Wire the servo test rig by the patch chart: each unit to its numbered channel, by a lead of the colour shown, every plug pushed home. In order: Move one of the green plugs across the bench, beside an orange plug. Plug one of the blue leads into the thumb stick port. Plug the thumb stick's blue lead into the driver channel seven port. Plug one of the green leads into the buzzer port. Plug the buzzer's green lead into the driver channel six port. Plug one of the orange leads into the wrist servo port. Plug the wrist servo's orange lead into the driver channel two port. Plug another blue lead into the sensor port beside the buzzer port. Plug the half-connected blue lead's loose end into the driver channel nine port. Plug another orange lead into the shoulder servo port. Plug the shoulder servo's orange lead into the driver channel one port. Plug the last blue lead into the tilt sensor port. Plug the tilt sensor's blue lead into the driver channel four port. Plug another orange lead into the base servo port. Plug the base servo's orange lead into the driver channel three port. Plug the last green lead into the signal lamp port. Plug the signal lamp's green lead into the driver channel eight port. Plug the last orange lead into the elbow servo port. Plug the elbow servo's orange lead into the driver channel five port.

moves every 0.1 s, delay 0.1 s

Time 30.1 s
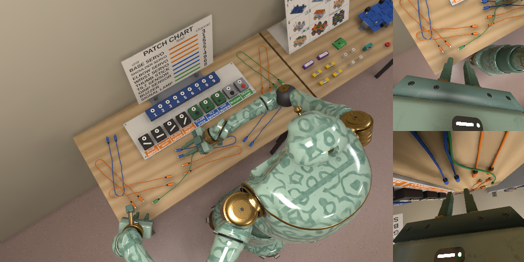C570 R487841356423558472535500406026e593789399 L449811284506587550599500487026e499753209

hold
R496506498e492495497
R492514496500499501500e485492493
R492519496e485495490
R495520497e488500490
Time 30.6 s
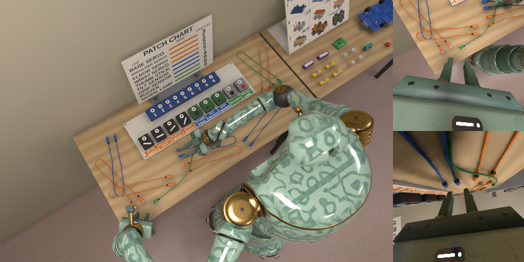C570 R484847355423557471535500406026e588787396 L449811284506587550599500487026e499753209

R497516497e492502491
R498512498e495503492
R499506499e498502495
Re499501498
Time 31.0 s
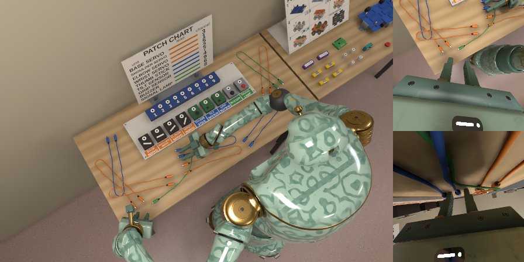C570 R483851354423556471535500406026e586788393 L449811284506587550599500487026e499753209

hold
hold
R500502500500500499474
R500500500
